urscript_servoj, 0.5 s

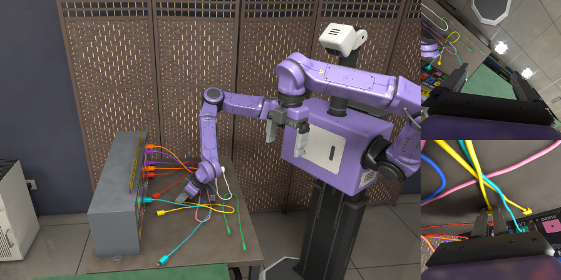R joints 106 48 50 110 -96 -93 152, 530 -318 20, 35 -48 -81, 81 58 0, 16. L joints 151 23 65 88 5 -120 97, 417 75 409, 0 0 -100, 0 100 0, 94. Torso joints 751. Camera 1051 575 821, -53 -71 -46, -81 59 1
servoj([1.8486, 0.8434, 0.8693, 1.9175, -1.6675, -1.6189, 2.6606]) # right
rq_move(213) # right
servoj([2.6301, 0.4073, 1.1294, 1.5398, 0.0794, -2.0983, 1.6854]) # left
rq_move(0) # left
set_torso([0.751])

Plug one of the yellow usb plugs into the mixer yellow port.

servoj([1.9341, 0.7356, 0.9396, 1.8376, -1.5309, -1.6749, 2.5653]) # right
rq_move(255) # right
servoj([2.6283, 0.4054, 1.1287, 1.5353, 0.0803, -2.1003, 1.6844]) # left
